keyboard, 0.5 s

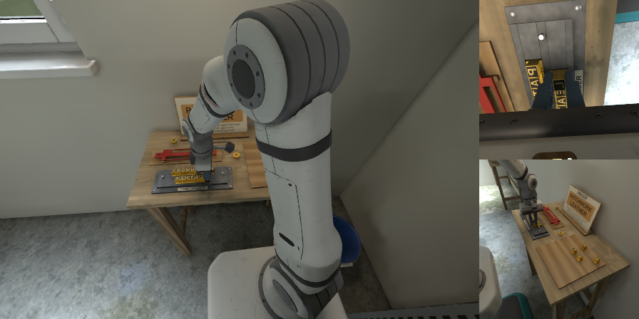R -116 569 415, 0 100 1, 8 1 -100, 15. Camera 1419, 0 76 65, 100 0 0

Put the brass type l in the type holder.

> a3 f4 x15
